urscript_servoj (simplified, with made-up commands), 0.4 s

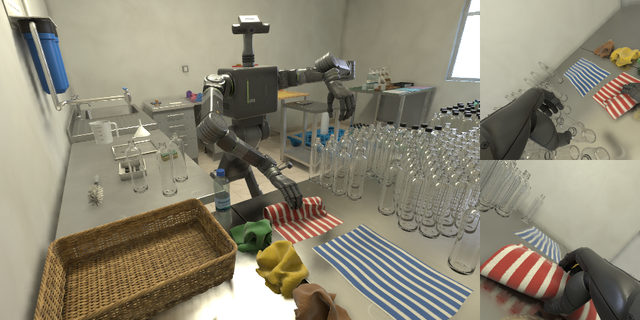R joints 67 33 -122 97 -15 -77 127, 520 -179 46, 54 -9 -84, 83 -13 54, 56, tips 16 -1 124, 21 71 125, 4 71 125, -13 68 121, -28 88 110. L joints 98 31 -83 104 66 -80 62, 503 54 363, 0 0 -100, -98 22 0, 45, tips 15 -17 124, 21 -77 125, 4 -77 125, -13 -77 121, -28 -79 110. Torso joints 368. Base. Camera 1122 -833 604, -77 51 -38, 57 82 -4
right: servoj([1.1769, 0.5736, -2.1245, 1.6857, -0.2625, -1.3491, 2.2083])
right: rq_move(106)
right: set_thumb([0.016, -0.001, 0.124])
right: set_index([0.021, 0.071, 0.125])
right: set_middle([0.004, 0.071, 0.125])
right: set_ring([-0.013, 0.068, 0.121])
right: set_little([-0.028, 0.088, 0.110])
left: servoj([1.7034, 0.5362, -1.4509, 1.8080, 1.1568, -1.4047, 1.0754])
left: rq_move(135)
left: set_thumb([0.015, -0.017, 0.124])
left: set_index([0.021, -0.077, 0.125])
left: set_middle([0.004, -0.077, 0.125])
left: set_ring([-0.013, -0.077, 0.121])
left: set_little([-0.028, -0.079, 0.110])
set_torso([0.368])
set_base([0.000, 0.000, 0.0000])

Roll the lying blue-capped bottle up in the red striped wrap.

right: servoj([1.1781, 0.5745, -2.1245, 1.6876, -0.2622, -1.3487, 2.2069])
right: rq_move(145)
right: set_thumb([0.016, 0.032, 0.122])
right: set_index([0.020, 0.058, 0.122])
right: set_middle([0.004, 0.064, 0.123])
right: set_ring([-0.013, 0.065, 0.121])
right: set_little([-0.028, 0.089, 0.110])
left: set_thumb([0.015, -0.016, 0.124])
set_base([0.000, 0.000, -0.0002])
